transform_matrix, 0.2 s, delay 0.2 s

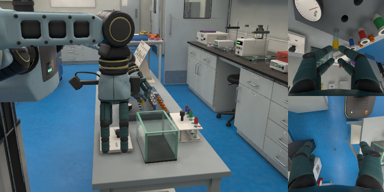R 349 -383 279, 0 0 -100, 0 100 0, 112, tips 19 -66 131, 19 66 131, -19 66 131, -19 -66 131. L 459 317 114, 34 -48 -81, 82 58 0, 13, tips 19 13 131, 19 -16 131, -19 -11 131, -19 12 130. Base. Camera 375 -918 540, 6 95 -32, 100 -7 0
right matrix: -1.000 0.000 -0.002 0.349 0.000 1.000 0.001 -0.383 0.002 0.001 -1.000 0.279; gripper: 0.112; thumb: 0.019 -0.066 0.131; index: 0.019 0.066 0.131; middle: -0.019 0.066 0.131; ring: -0.019 -0.066 0.131
left matrix: -0.470 0.816 0.337 0.459 0.661 0.578 -0.478 0.317 -0.585 -0.002 -0.811 0.114; gripper: 0.013; thumb: 0.019 0.013 0.131; index: 0.019 -0.016 0.131; middle: -0.019 -0.011 0.131; ring: -0.019 0.012 0.130
base: 0.000 0.000 0.000

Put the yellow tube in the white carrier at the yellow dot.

right matrix: -1.000 0.000 -0.001 0.349 0.000 1.000 0.001 -0.383 0.001 0.001 -1.000 0.279
left matrix: -0.470 0.816 0.337 0.466 0.661 0.578 -0.478 0.310 -0.585 -0.001 -0.811 0.175; gripper: 0.000; thumb: 0.019 0.007 0.129; index: 0.019 -0.007 0.128; middle: -0.019 -0.004 0.128; ring: -0.019 0.006 0.128
